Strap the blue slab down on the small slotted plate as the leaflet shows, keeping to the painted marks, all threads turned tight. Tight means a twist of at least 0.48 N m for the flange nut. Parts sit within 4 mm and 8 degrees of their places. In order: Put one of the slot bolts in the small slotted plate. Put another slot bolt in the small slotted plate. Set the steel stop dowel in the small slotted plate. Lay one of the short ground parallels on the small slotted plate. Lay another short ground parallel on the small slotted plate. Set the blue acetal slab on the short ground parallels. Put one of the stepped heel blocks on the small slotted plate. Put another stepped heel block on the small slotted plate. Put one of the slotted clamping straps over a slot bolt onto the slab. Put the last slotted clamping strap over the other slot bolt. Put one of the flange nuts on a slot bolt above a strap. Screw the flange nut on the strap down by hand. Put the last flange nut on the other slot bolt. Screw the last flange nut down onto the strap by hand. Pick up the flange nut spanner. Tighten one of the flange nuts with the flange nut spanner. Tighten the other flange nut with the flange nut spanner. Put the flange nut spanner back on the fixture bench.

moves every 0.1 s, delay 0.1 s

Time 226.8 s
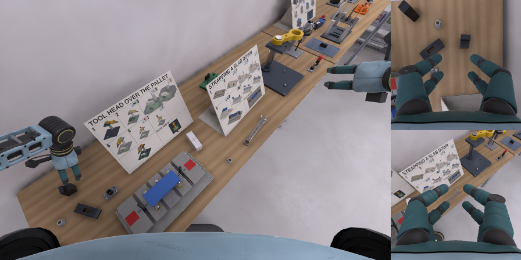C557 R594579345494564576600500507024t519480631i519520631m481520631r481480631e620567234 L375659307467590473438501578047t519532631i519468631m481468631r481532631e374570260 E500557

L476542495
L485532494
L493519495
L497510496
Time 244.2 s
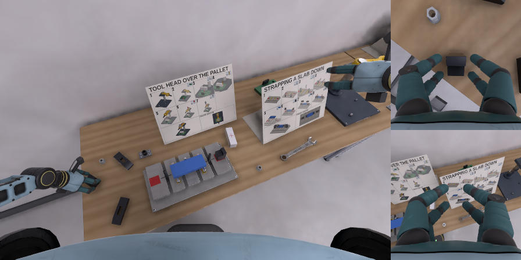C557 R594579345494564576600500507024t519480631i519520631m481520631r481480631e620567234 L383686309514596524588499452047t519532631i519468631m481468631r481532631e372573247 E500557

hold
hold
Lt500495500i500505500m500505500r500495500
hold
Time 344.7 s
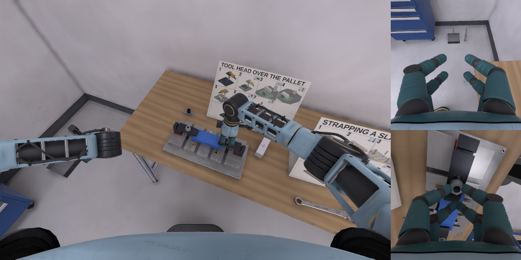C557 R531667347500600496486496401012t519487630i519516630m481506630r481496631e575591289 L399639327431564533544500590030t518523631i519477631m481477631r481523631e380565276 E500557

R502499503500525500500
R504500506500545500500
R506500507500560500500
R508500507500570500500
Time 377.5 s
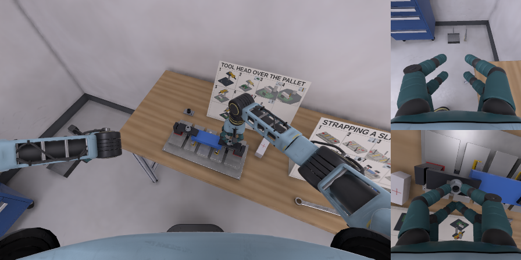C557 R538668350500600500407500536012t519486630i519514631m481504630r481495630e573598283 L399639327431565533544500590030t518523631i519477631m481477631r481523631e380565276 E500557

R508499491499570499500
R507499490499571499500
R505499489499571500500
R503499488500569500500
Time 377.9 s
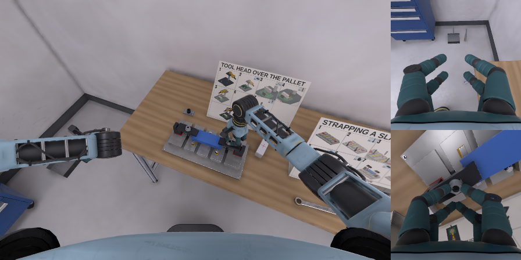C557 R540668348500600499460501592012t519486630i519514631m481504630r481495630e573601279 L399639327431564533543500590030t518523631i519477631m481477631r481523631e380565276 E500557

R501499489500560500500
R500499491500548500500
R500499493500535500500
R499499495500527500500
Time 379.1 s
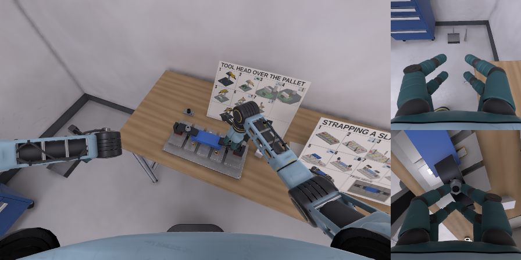C557 R538668342499600500583501556012t519486630i519514631m481504630r481495630e566609270 L399639327431564533543500590030t518523631i519477631m481477631r481523631e380565276 E500557

R496499497500531500500e491503498
R497499498500525500500
R498498498500515500500
R499498499500508500500
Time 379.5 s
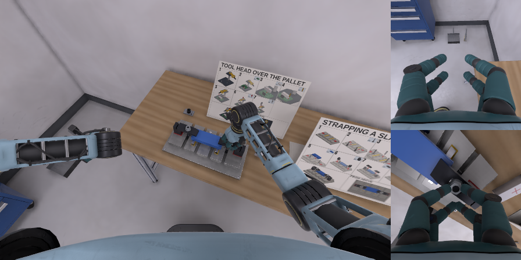C557 R537668341499600500597501525012t519486630i519514631m481504630r481495630e563610269 L399639327431565533544500590030t518523631i519477631m481477631r481523631e380565276 E500557

hold
hold
hold
hold
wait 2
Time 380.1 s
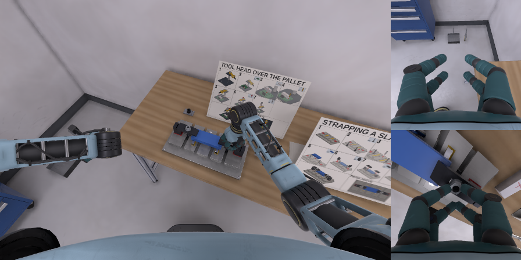C557 R537668341499600500598501521012t518486630i519514631m481504630r481495630e563610269 L399639327431565533544500590030t518523631i519477631m481477631r481523631e380565276 E500557

R501497499
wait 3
R500497499500505500500
R499497499500511500500
R497498499500519500500
R496498499501525500500
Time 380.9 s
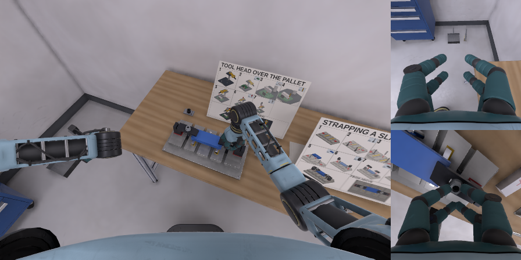C557 R536668341500600499599500512013t518486630i519514631m481504630r481495630e562610269 L399639327431565533544500590030t518523631i519477631m481477631r481523631e380565276 E500557

R496498499501529500500
R496498499501530500500
R496498499501526500500
R497497499500521500500
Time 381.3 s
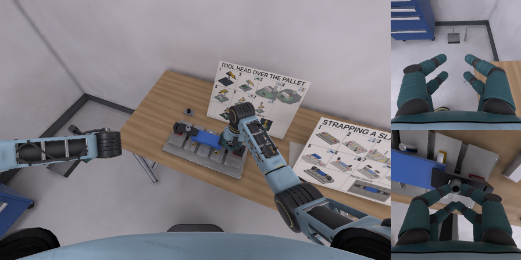C557 R535668341500600500598500480013t518486630i519515631m481504630r481495630e558611268 L399639327431565533543500590030t518523631i519477631m481477631r481523631e380565276 E500557

R499497499500513500500
hold
R500498499
R500498499501501500500t501524488i499463476
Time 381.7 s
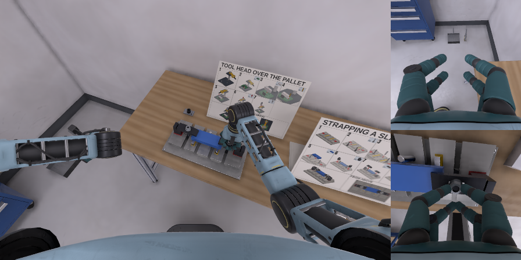C557 R534668341500600499595500470013t518486630i519515631m481504630r481495630e556611267 L399639327431565533544500590030t518523631i519477631m481477631r481523631e380565276 E500557

hold
hold
R500498499501505500500
R499497499500510500500
R498497500500517500500i499463476
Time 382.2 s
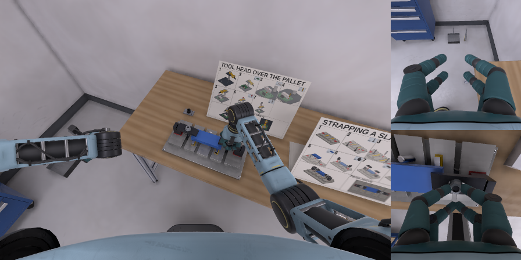C557 R534668341500600500595500468013t518486630i519514631m481504630r481495630e556611267 L399639327431564533543500590030t518523631i519477631m481477631r481523631e380565276 E500557

R497498500500522500500i499463476
R497498500501522500500i499463476
R498498500501519500500i499463476
R499498500501513500500i498463476
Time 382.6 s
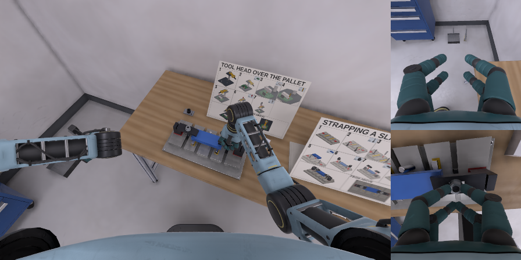C557 R533668342499600500586500448013t518486630i519514631m481504630r481495630e553611267 L399639327431564533544500590030t518523631i519477631m481477631r481523631e380565276 E500557

Ri498463476
Ri498463476
Ri498463476
Ri498463476
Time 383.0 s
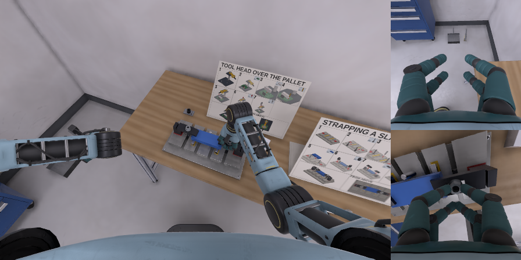C557 R533668342499600500581501442013t518486630i519515631m481505630r481495630e552611267 L399639327431564533544500590030t518523631i519477631m481477631r481523631e380565276 E500557

Ri498463476
Rt501513495i499479490m500483490r500518490
Rt500499500i500499500m500499500r500499500
Rt500498500i500502500m500502500r500498500
Rt500496500i500504500m500504500r500496500
R500499499500500500500t500491500i500508499m500515500r500487500
Rt501491500i500509499m500515500r500486500
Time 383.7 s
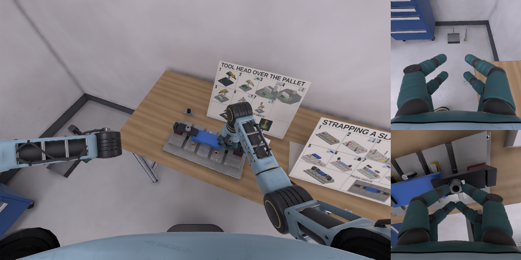C557 R533668342499600500581501441021t518482631i519519631m481508630r481491630e552611267 L399639327431565533543500590030t518523631i519477631m481477631r481523631e380565276 E500557

R501499499t501497501i500504500r500489501
Rt501501500m500506500r500494500
Ri500499500
Ri500499500r500498500
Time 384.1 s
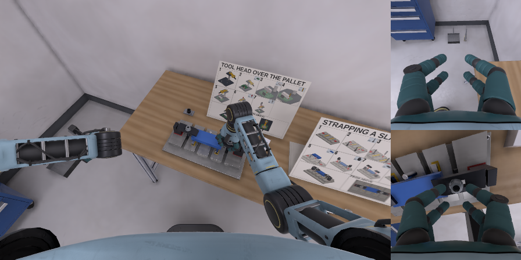C557 R533668342500600500581501441031t519477631i519524631m481522631r481478631e552611267 L399639327431565533544500590030t518523631i519477631m481477631r481523631e380565276 E500557

hold
hold
hold
R501500499
R501501499
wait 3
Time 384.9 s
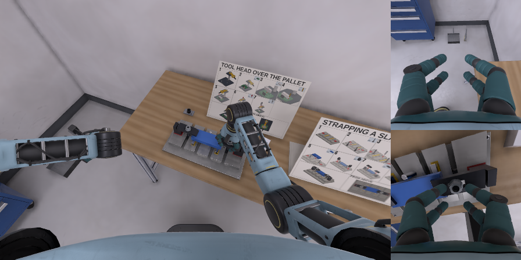C557 R533668342500600500581500441030t519477631i519524631m481522631r481477631e552611267 L399639327431565533544500590030t518523631i519477631m481477631r481523631e380565276 E500557

R501493498
R501487498
R502482498e504499502
R502482499e504499503
R501487499
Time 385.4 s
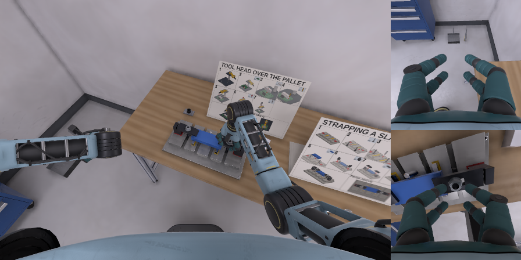C557 R533664342500600501581501441030t519477631i519523631m481523631r481477631e553611267 L399639327431565533543500590030t518523631i519477631m481477631r481523631e380565276 E500557

hold
hold
hold
hold
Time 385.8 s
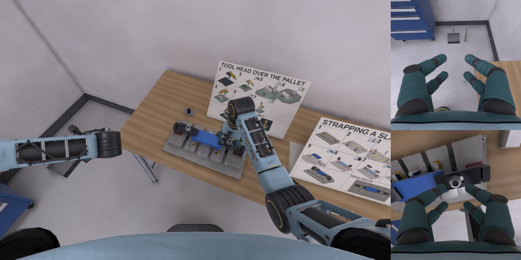C557 R533662342500600500581501441030t519477631i519523631m481523631r481477631e553611268 L399639327431565533544500590030t518523631i519477631m481477631r481523631e380565276 E500557

hold
Rt500494502i500506502m500507502r500493502
Rt500480504i500520504m500521504r500480504
Rt500467502i500533502m500534502r500467502
Rt500467498i500535498m500536498r500465498
Rt500477496i500525496r500474496
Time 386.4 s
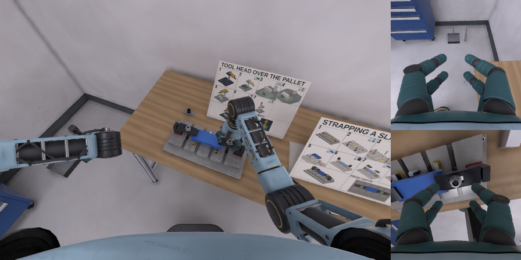C557 R533662342500600500581501441080t519451635i519547635m481547634r481454635e553611268 L399639327431565533543500590030t518523631i519477631m481477631r481523631e380565276 E500557

Rr500486497
hold
hold
R507497495500497500500t500505500i500494500m500494500r500506500
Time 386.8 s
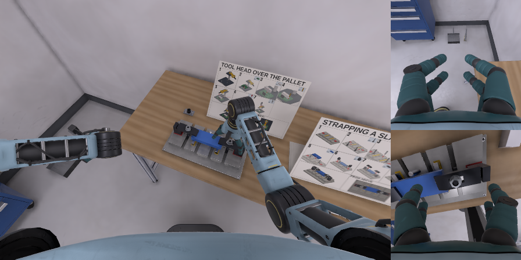C557 R533662342500600500581501441112t519435631i519565631m481565631r481434631e553611268 L399639327431565533544500590030t518523631i519477631m481477631r481523631e380565276 E500557

R515494490500493500500t500512500i500488500m500488500r500512500
R528491483500486500500t500512500i500488500m500488500r500512500
R539488476500480500500t500511500i500489500m500489500r500511500
R551485469500474500500t500512499i500489500m500489500r500511500
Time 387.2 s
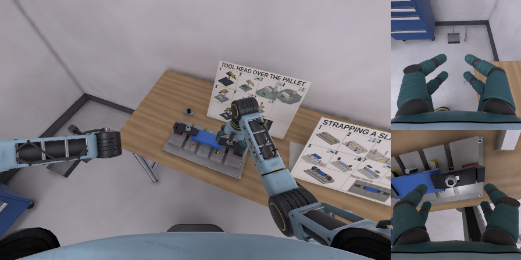C557 R538660339500600500586501449091t519447631i519554631m481554631r481446631e559613263 L399639327431565533544500590030t518523631i519477631m481477631r481523631e380565276 E500557

R559483463500470500500t500512493i500489495m500489495r500511496
R565484460499467500500t500513486i500489489m500489489r500511490e557498465
R568485458499465500500t500515483i500483482m500483482r500515484
R569488457499464500500t500513487i500486485m500486485r500515484
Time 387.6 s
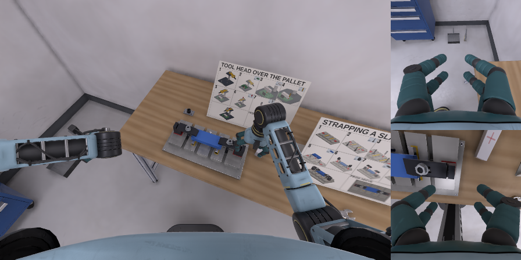C557 R556655327499600501598501480060t519463621i519540625m481540625r481460626e575613251 L399639327431565533544500590030t518523631i519477631m481477631r481523631e380565276 E500557

R569491456499464500500t500510491i500489488m500489488r500512487
R569494456499465499500t500503497i500493493m500493493r500508492
R569497457499465499500t500502498i500498497m500498497r500502497
R569501457499464499500i500498498m500498498r500502498
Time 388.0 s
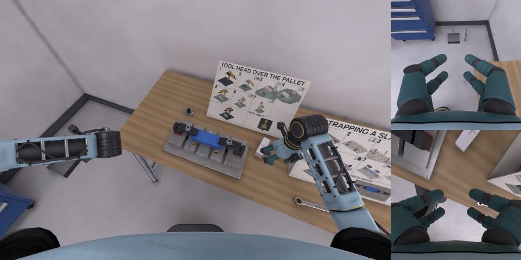C557 R578652313499600501598501519035t519475610i519526611m481526610r481474611e592606236 L399639328431564533544500590030t518523631i519477631m481477631r481523631e380565276 E500557

R569505457499464500500t500503498i500495498m500495498r500505498
R567512458500464500500t500500499i500499499m500499499r500501499
R566518458500464499500
R564526460500464499500
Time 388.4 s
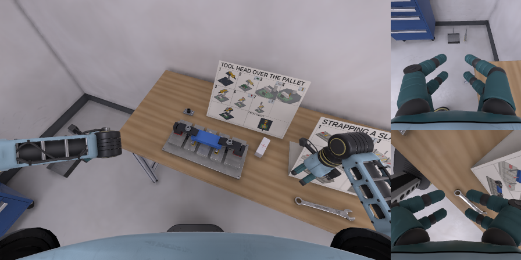C557 R600654299499600500583501556031t519476609i519523609m481523609r481477609e602595221 L399639328431564533544500590030t518523631i519477631m481477631r481523631e379565276 E500557

R562531461500464499500
R560536462500465499500
R557539463500466499500
R549540468500470499500
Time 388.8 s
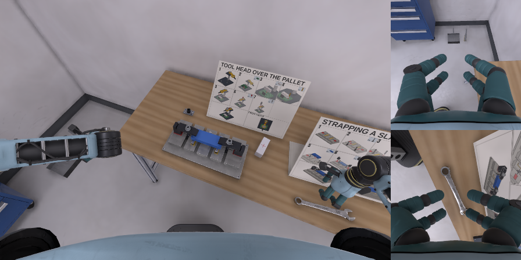C557 R620665287499600500554501584033t519475609i519524609m481524609r481476609e605588215 L399639328431564533544500590030t518523631i519477631m481477631r481523631e380565277 E500557

R540539474500476499500
R525535483500484499500
R513529490
R504519496
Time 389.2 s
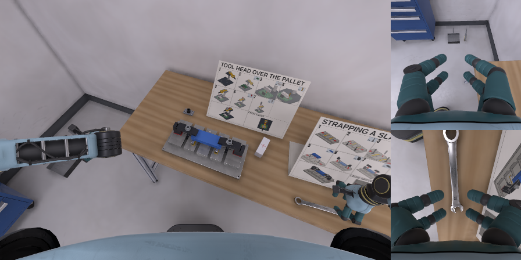C557 R632677279499600499530501595033t519475609i519524609m481524609r481476609e605588217 L399639328431564533544500590030t518523631i519477631m481477631r481523631e379565277 E500557

R500509498
hold
hold
hold
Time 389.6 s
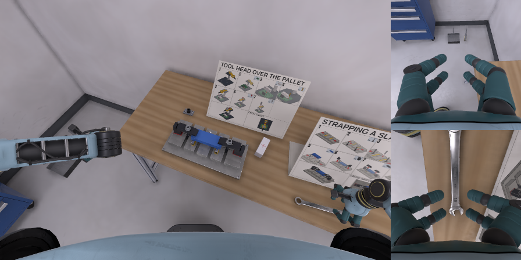C557 R633681278500600500529501596033t519475609i519524609m481524609r481476609e605589217 L399639328431564533544500590030t518523631i519477631m481477631r481523631e379565276 E500557

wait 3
R498500500
hold
hold
R499499499
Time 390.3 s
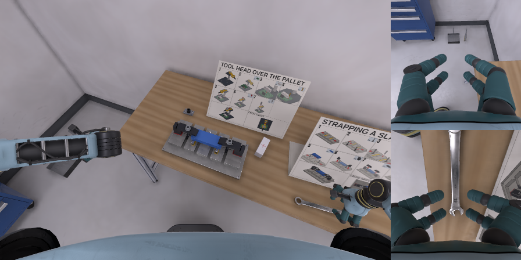C557 R632681279500600500529500596033t519475609i519524609m481524609r481476609e605589217 L399639328431564533544500590030t518523631i519477631m481477631r481523631e379565277 E500557

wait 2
R499507499501499500500
R498515499
R498526498
R498531499
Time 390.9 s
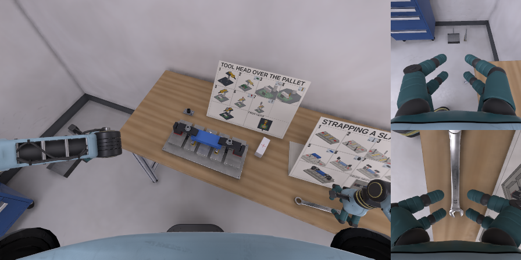C557 R632684279500600500528500596033t519475609i519524609m481524609r481476609e604591219 L399639328431564533544500590030t518523631i519477631m481477631r481523631e379565277 E500557

R499533499
R499530499
R499525499
R499519499
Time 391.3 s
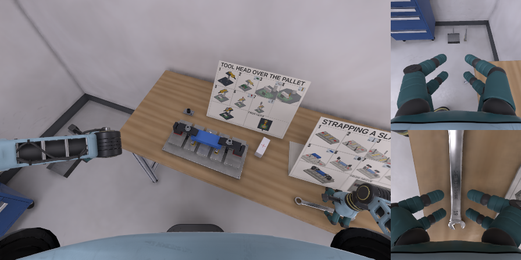C557 R632694278499600500528500596033t519475609i519524609m481524609r481476609e601596224 L399639328431564533544500590030t518523631i519477631m481477631r481523631e379565276 E500557

R499512499
hold
hold
hold
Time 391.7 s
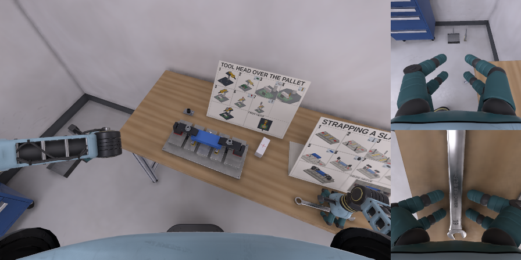C557 R632698279500600500528500596033t519475609i519524609m481524609r481476609e601598225 L399639328431564533543500590030t518523631i519477631m481477631r481523631e380565277 E500557

hold
Rt500505500i500495500m500495500r500505500
hold
Ri500495500m500495500
Rt500504500i500495500m500495500r500504500
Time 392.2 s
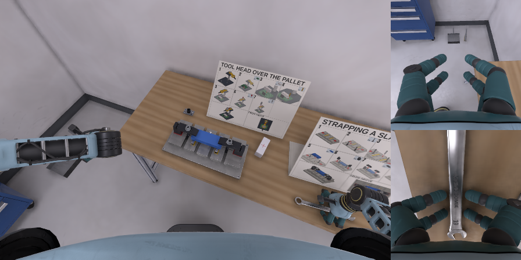C557 R632698278500600500528500596024t519480609i519520609m481520609r481480608e601598225 L399639328431564533544500590030t518523631i519477631m481477631r481523631e380565277 E500557

Rt500504501i500495501m500496501r500504501
Rt500504501i500496501m500496501r500504501
Rt500504501m500496501r500504501
Rt500502499i500497498m500497498r500503498
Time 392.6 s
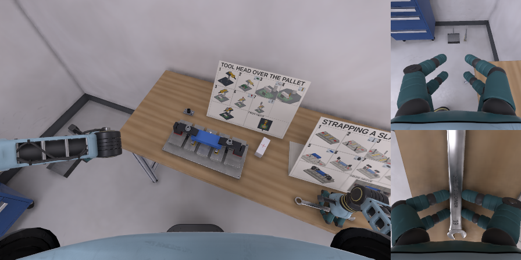C557 R632698279500600500528500596016t519484610i519516610m481516610r481483610e601598225 L399639328431564533543500590030t518523631i519477631m481477631r481523631e380565277 E500557

Rt500506495i500489492m500490492r500510492
Rt500510491i500483486m500484486r500516487
Rt500508493i500486489m500487490r500513490
Rt500505497i500491495m500492495r500509495
Rm500491495r500510494
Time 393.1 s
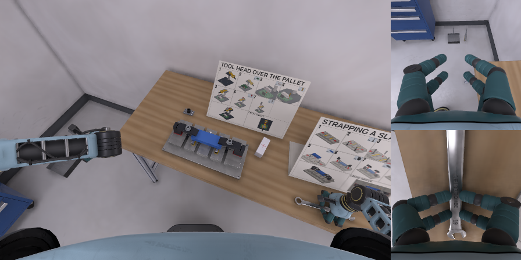C557 R632698279500600500528500596010t519487606i519513607m481513606r481486607e601598225 L399639328431564533544500590030t518523631i519477631m481477631r481523631e380565277 E500557

R500501499500499500500i500490494
Rt500506496i500490493m500490493r500511493
hold
Rt500507496i500489492m500489493r500512492
hold
R500502498t500507495i500488491m500488491r500513490
hold
Rt500508494i500487490m500487490r500514489
R500500498
R500498498500500500500t500509494i500486489m500486489r500515488
R500495498
R500492499
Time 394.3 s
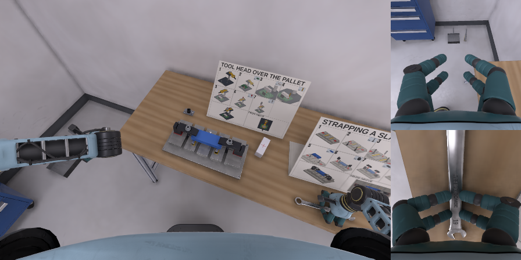C557 R632698278500600500528500596010t519487607i519513607m481513607r481486607e601597224 L399639328431564533544500590030t518523631i519477631m481477631r481523631e380565276 E500557

R500484500
R498475500500499500500
R495464500500497500500
R488457501500492500500
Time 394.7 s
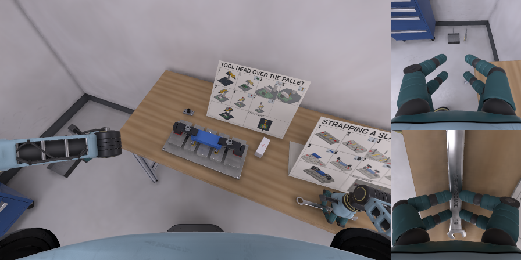C557 R632692278500600501528499596010t519487607i519513607m481513607r481486607e602594221 L399639328431564533543500590030t518523631i519477631m481477631r481523631e379565276 E500557

R475458505500483500500
R461462509500474500500
R450466512500468500500
R445468513500464500500
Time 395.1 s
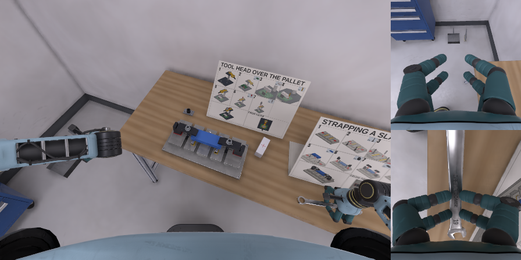C557 R624679281501600501509499600010t519487607i519513607m481513607r481486607e606587215 L399639328431564533543500590030t518523631i519477631m481477631r481523631e379565277 E500557

R443469513500462501500
R442470513500462501500
R442470513499462501500
R443470513499462501500
